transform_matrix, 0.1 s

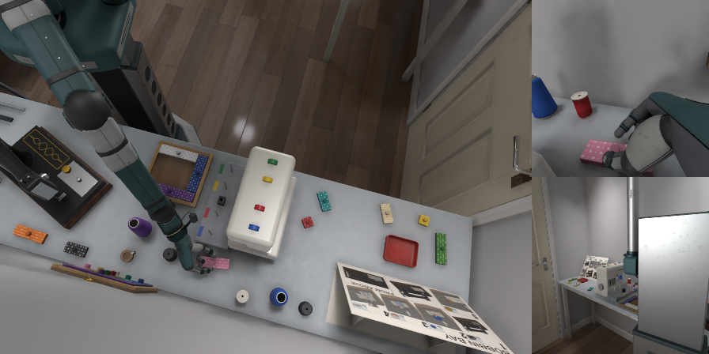R 603 473 34, 9 74 -66, 99 -12 0, 14, tips 15 27 124, 15 67 126, 6 44 74. Base. Camera 686 602 1141, -33 2 -94, -7 100 5
matrix: 0.082 0.993 0.085 0.603 0.660 -0.118 0.742 0.473 0.747 -0.005 -0.665 0.034; gripper: 0.014; thumb: 0.015 0.027 0.124; index: 0.015 0.067 0.126; middle: 0.006 0.044 0.074
base: 0.000 0.000 0.000

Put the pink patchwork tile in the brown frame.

matrix: 0.082 0.993 0.086 0.603 0.659 -0.119 0.742 0.473 0.747 -0.005 -0.664 0.027; thumb: 0.015 0.026 0.124
